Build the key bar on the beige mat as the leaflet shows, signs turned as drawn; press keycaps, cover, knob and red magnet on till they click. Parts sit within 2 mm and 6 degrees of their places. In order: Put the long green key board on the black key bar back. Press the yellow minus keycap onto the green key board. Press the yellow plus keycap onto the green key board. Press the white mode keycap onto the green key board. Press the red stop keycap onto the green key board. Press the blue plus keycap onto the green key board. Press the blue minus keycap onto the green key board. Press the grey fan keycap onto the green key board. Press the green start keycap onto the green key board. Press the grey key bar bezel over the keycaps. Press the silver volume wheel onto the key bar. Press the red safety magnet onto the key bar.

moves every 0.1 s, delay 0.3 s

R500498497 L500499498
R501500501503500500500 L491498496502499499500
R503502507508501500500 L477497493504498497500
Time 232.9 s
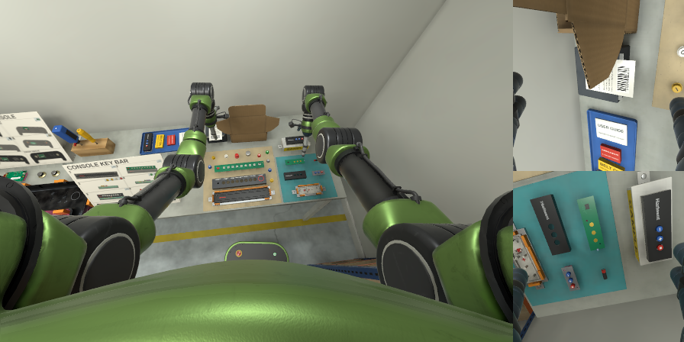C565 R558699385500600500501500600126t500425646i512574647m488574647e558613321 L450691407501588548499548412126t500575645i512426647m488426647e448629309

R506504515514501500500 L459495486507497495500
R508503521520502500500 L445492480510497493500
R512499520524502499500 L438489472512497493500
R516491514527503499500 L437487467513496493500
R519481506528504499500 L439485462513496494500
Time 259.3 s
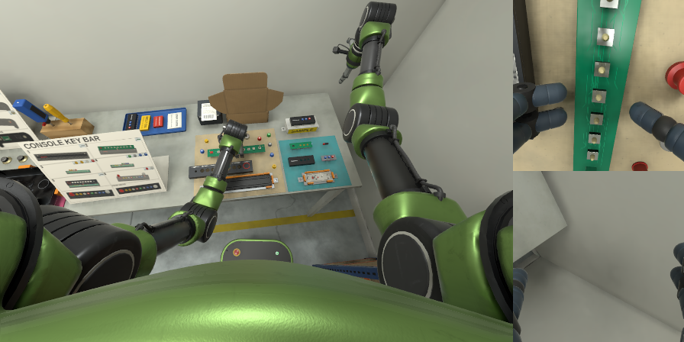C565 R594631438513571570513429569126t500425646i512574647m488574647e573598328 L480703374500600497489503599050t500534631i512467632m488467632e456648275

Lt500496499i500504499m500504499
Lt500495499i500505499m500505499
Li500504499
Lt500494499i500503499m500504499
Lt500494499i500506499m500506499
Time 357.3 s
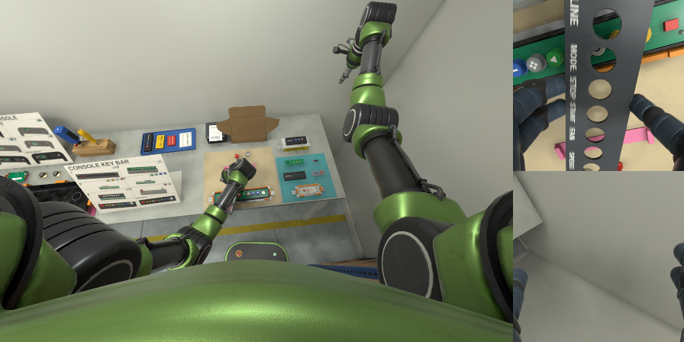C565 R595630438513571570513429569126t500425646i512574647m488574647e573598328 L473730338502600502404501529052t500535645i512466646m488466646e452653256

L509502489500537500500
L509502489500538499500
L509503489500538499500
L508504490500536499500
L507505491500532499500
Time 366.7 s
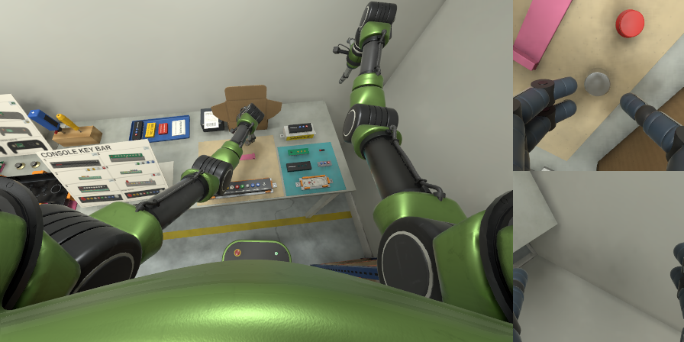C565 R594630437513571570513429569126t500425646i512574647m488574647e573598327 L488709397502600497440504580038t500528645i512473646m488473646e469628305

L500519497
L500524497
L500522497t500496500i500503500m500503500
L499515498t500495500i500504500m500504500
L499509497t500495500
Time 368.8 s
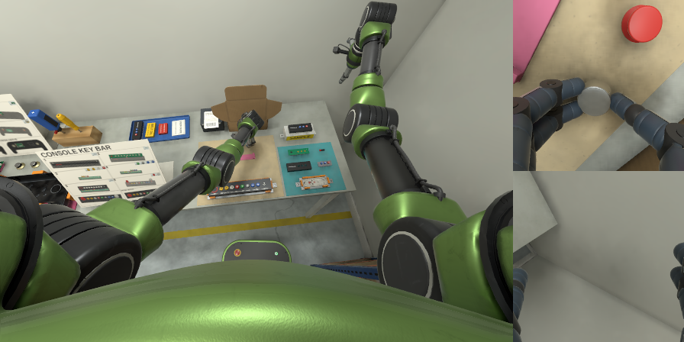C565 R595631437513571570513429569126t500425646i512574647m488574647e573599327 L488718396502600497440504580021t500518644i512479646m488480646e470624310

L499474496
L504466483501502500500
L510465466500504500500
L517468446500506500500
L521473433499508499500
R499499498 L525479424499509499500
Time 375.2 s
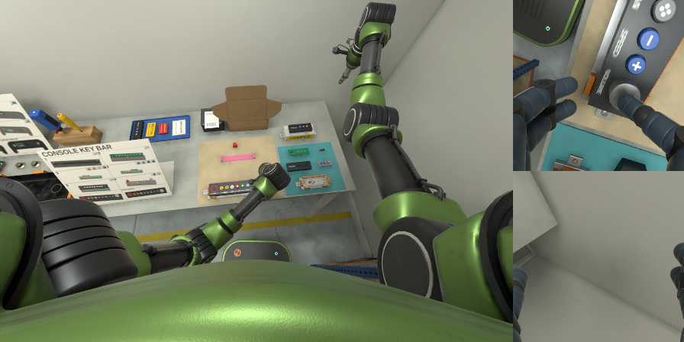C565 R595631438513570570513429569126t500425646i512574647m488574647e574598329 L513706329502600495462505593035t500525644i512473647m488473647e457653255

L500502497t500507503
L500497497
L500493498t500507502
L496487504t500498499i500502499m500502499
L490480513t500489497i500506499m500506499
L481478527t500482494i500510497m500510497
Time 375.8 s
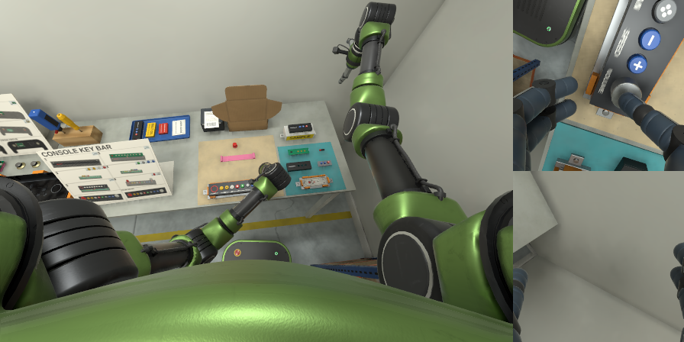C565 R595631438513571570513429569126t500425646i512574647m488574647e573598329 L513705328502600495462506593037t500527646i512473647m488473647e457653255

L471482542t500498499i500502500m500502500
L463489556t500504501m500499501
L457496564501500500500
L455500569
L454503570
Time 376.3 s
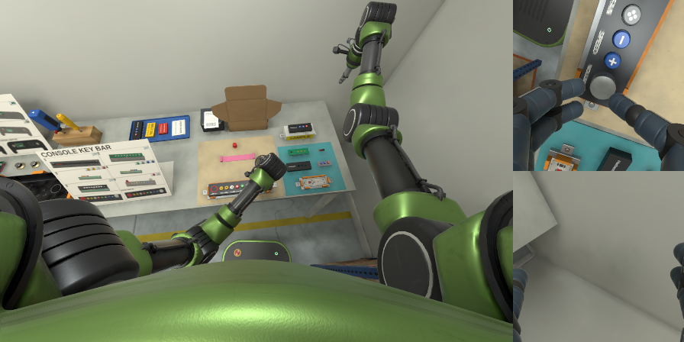C565 R594630438513571570513429569126t500425646i512574647m488574647e573598328 L509699335503600493463508593020t500517643i512480645m488480645e457652258

L454505570
L453508569502500500500
L454510567
L457513564
L462515557502500501500
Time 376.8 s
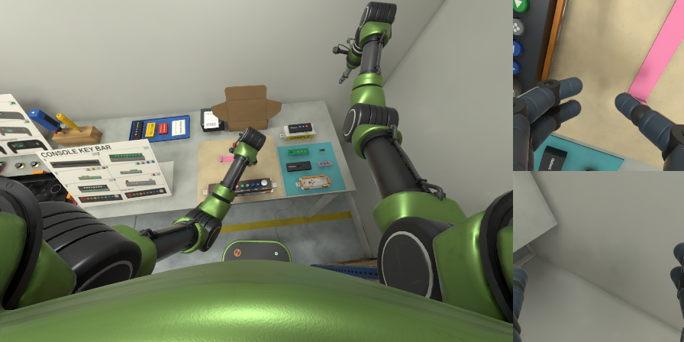C565 R594631438513571570513429569126t500425646i512574647m488574647e573598328 L491699362503600493463508593029t500524645i512477646m488477647e459649272

L469518546
L479516531
L488511516502500500500
L495505506
hold
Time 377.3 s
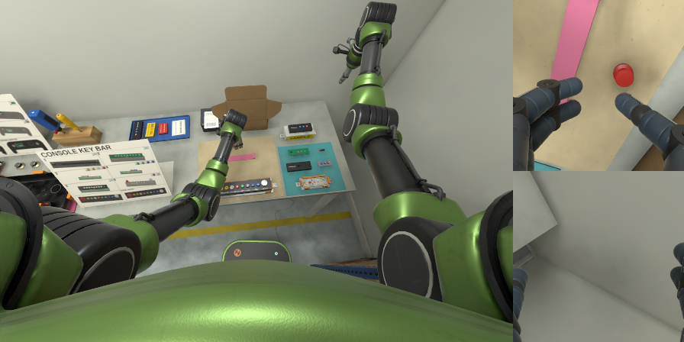C565 R595631437513571570513429569126t500425646i512574647m488574647e573598327 L474705388502600494463507593029t500524645i512477646m488477647e458641291

hold
hold
L500510499
L500519499
L500524499
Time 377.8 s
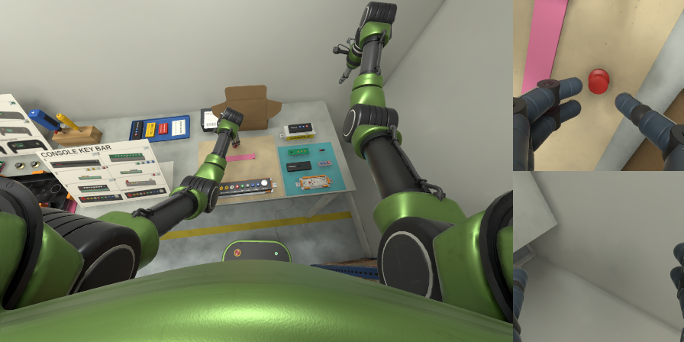C565 R595631437513571570513429569126t500425646i512574647m488574647e573599328 L471708392502600495463505593029t500524645i512477646m488477647e458639294

L500522499t500497500i500503500m500504500
L500516499t500496500i500504500m500505500
L500510499t500496500i500504500m500505500
Lt500496500i500504500m500505500
Lt500496500i500504500m500505500
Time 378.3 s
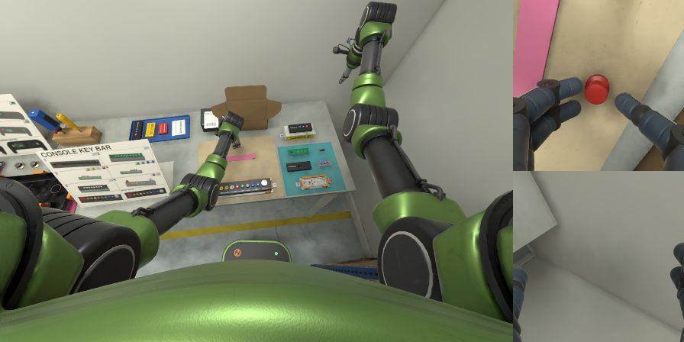C565 R595631437513571570513429569126t500425646i512574647m488574647e573599327 L472714392502600495463505593028t500523645i512478646m488478647e458638296

Lt500496500i500504500m500505500
Lt500496500i500504500m500505500
Lt500496500i500504500m500505500
Lt500501500i500499500m500505500
L499499498t500497499i500502499m500503499
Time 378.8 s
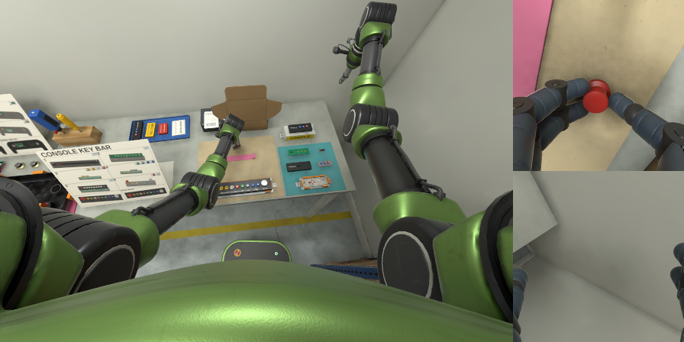C565 R595631437513571570513429569126t500425646i512574647m488574647e573599327 L472717392502600495463505593014t500516645i512484646m488486647e458637297

Lt500492497i500506498m500506497
Lt500489496i500507498m500506497
L499492499m500507497
L499481499i500508498m500508497
L496470489i500508497
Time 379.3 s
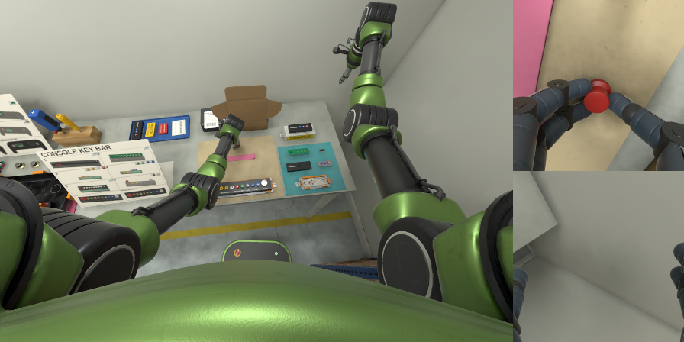C565 R595631437513571570513429569126t500425646i512574647m488574647e573599328 L472717392502600495463505593011t500515645i512486646m488488647e458638296

L490465471499500500500i500509497
L484467450498500499500t500491496m500509496
L478472434497500499500t500489496i500510497m500510496
L475479424t500488495i500511496m500511495
L473484419497500499500
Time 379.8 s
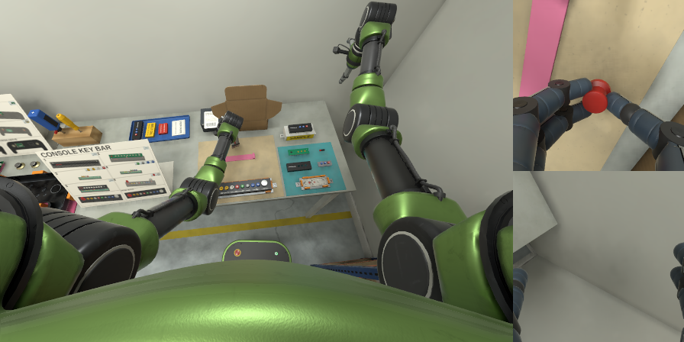C565 R594631437513571570513429569126t500425646i512574647m488574647e573599327 L470708387502600495463505593010t500514645i512486647m488488647e456643287

L473489417497500499500
L473493416496500499500
L474497419
L476500424497501499500
L480505435497500499500
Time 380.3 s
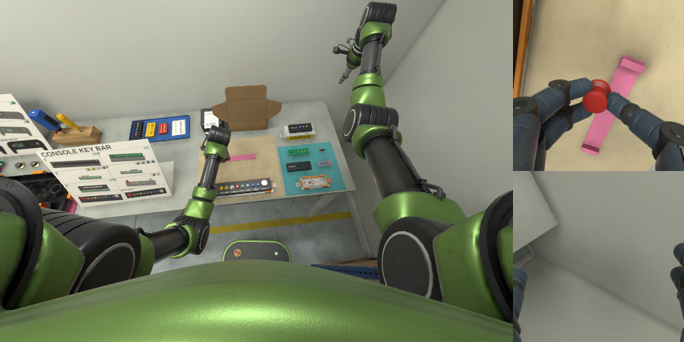C565 R595631438513571570513429569126t500425646i512574647m488574647e574598328 L462701361504600493463508593009t500514645i512486647m488489646e450652263

L484510450
L489511466498500500500
hold
hold
L499501497
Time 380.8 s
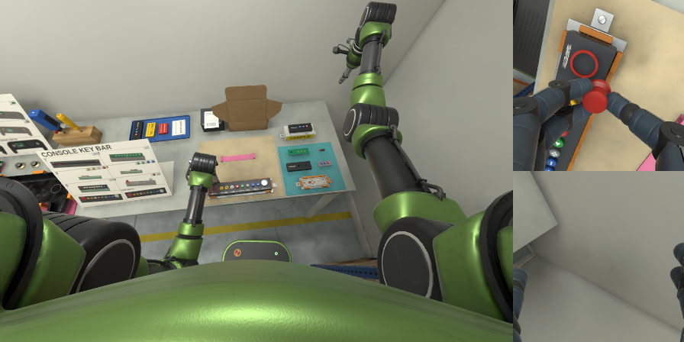C565 R595630438513571570513429569126t500425646i512574647m488574647e574598328 L452702331505599490463512592009t500514645i512486647m488489646e446653234

hold
hold
L500506498500500498500
L500513498499500497500
L500515498499500497500
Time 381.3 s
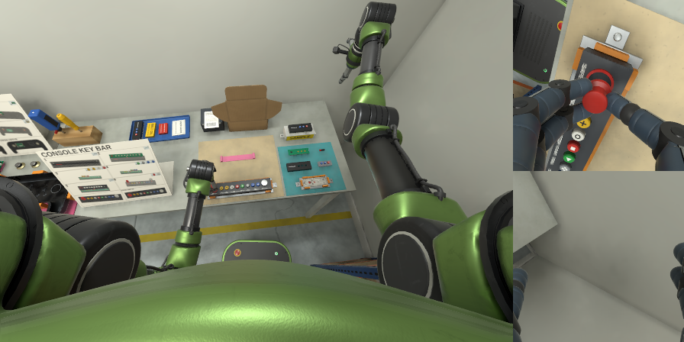C565 R595631438513571570513429569126t500425646i512574647m488574647e574598328 L451704328505599489463512592009t500514645i512486647m488489646e445653232

L500514498
L500511499
L500510499
L500508499
L500508499
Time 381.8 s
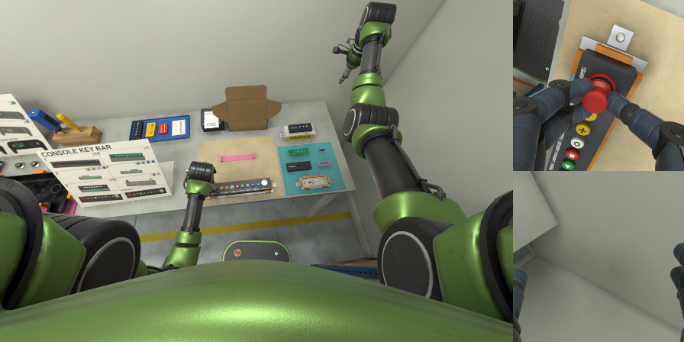C565 R595631438513571570513429569126t500425646i512574647m488574647e574598328 L451708327508599488464514592009t500514645i512486647m488489646e446652232

L500508498
hold
hold
hold
L500504498t500494498i500506498m500506498
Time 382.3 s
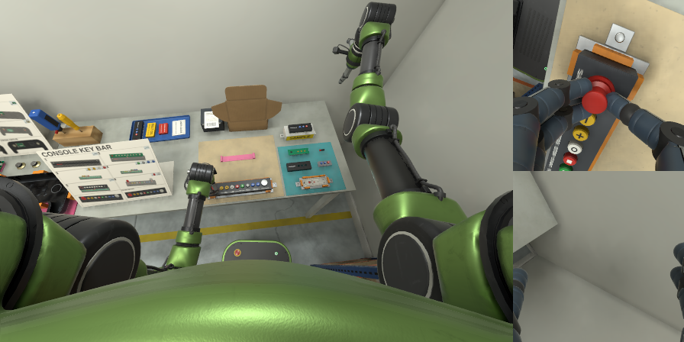C565 R595631438513570570513429569126t500425646i512574647m488574647e573598329 L451710328508599488464514592009t500513644i512486646m488488646e446653233

L500501498t500501500i500501500m500501500
L500500498t500502500i500499500m500499500
L500499498t500503500i500497500m500497500
Lt500504501i500496500m500496500
L500498498t500508501i500493500m500491500
L500494498t500508501i500495500
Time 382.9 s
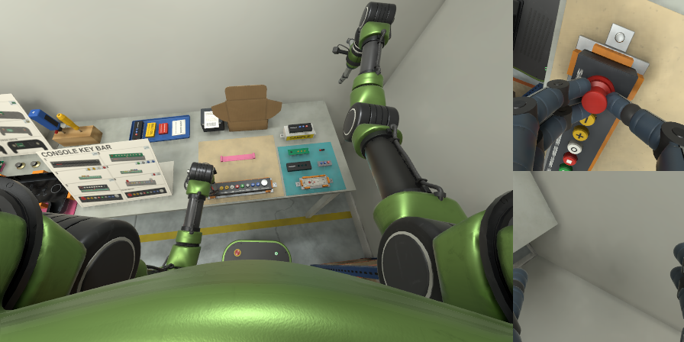C565 R595631438513571570513429569126t500425646i512574647m488574647e574598328 L452710328508599488464514592012t500514644i512484647m488487646e446653232

L499490498t500505501i500497500
L499485499t500511501i500491500m500490501
L499481499t500518500i500483500m500483500
L500476499502500500500t500524500i500476500m500476500
L500472499503500501500t500520500i500479500m500479500
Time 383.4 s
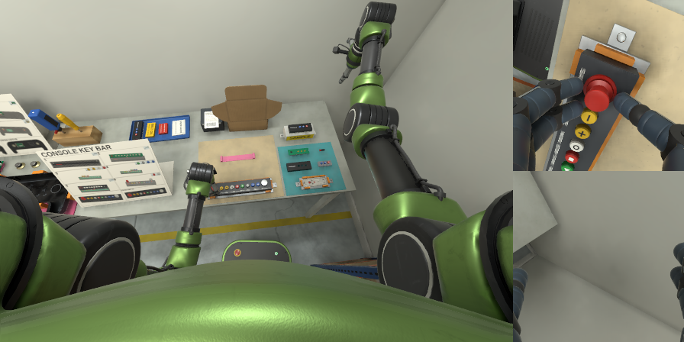C565 R595631438513571570513429569126t500425646i512574647m488574647e574598328 L452708327508599488464514592028t500523645i512478647m488478646e446652232

L500467498504500502500
L501463498505500503500
L501461498505500503500
L501461498505500504500
L501464498504499503500
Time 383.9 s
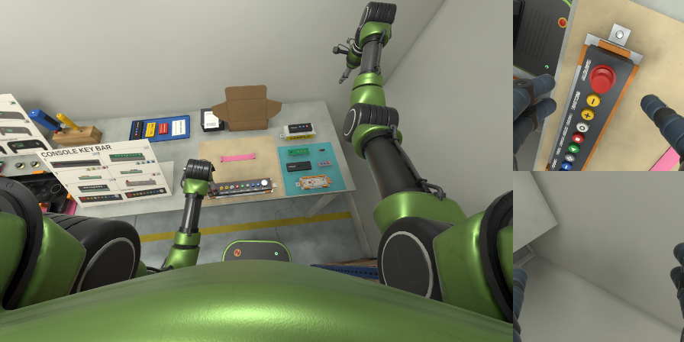C565 R595631438513571570513429569126t500425646i512574647m488574647e574598328 L451697327506599491464511593081t500550646i512451647m488452647e445652230

L501467497504500503500
L501472498503500502500
L500476498503500502500
L500484498
hold
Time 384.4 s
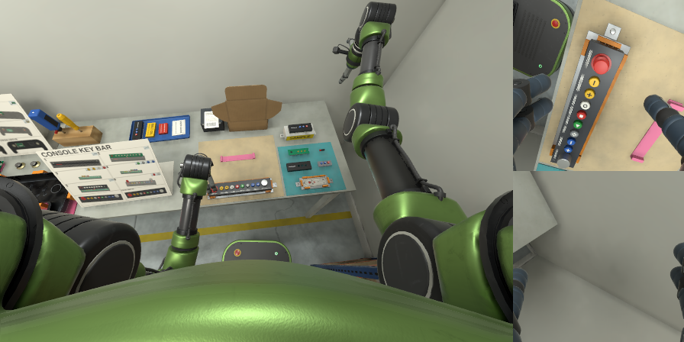C565 R595631438513571570513429569126t500425646i512574647m488574647e574598328 L452682327502600498463503593083t500551646i512450647m488451647e444652230

hold
hold
hold
hold
hold
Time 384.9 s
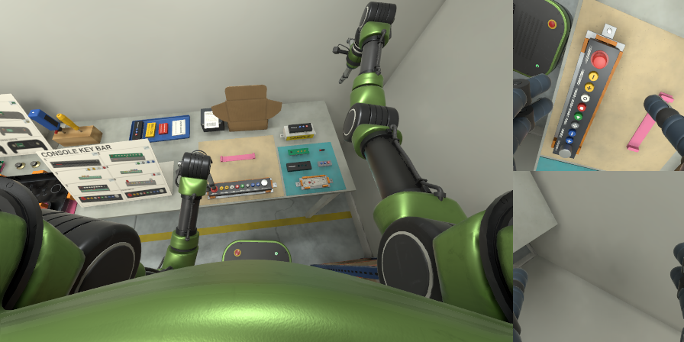C565 R595631438513571570513429569126t500425646i512574647m488574647e574598328 L452677327500600500463500593083t500551646i512450647m488451647e444652231

hold
hold
hold
hold
hold
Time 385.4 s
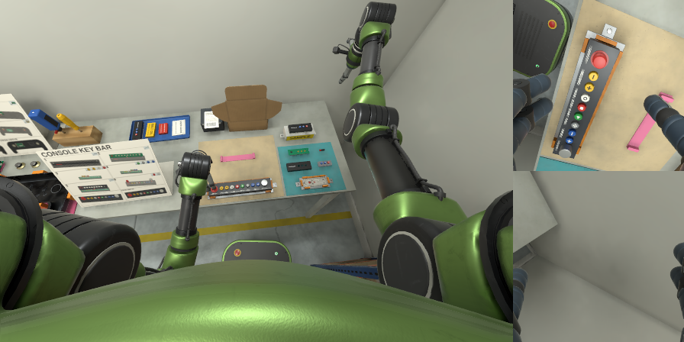C565 R595631438513571570513429569126t500425646i512574647m488574647e574598328 L452677327500600500463500593083t500551646i512450647m488451647e444652231

hold
hold
hold
hold
hold
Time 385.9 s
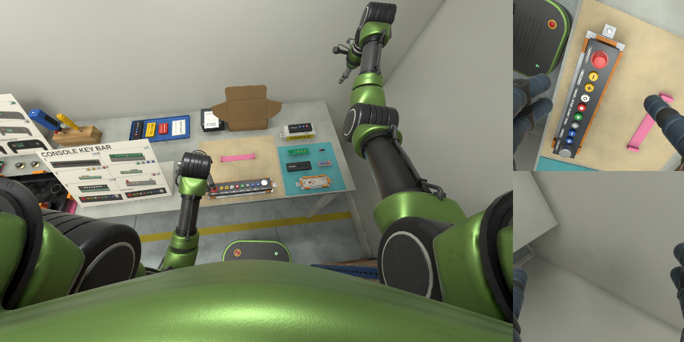C565 R595631438513571570513429569126t500425646i512574647m488574647e574598328 L452677327500600500463500593083t500551646i512450647m488451647e444652231

done
